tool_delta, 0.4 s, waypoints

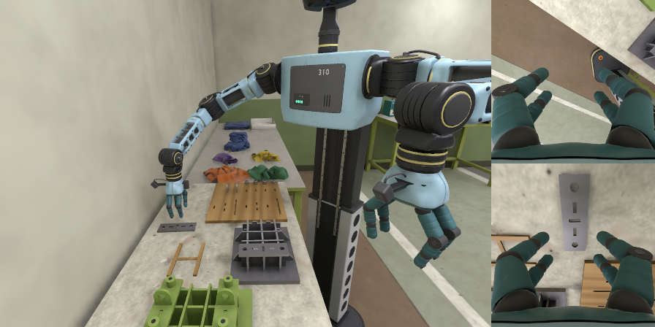R -285 504 856, 0 100 0, -2 0 100, 62, tips 18 -39 131, 19 39 131, -19 38 131, -19 -38 131. L 253 271 339, 0 100 0, -48 0 88, 63, tips 19 39 131, 19 -40 131, -19 -40 131, -19 40 131. Base. Camera 583, -1 35 94, 100 3 0

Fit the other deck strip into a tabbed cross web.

R518504563500500499501t500500500i500501500m500501500r500499500 L500500500500500500499t500500500i500500500m500500500r500500500 B500500500
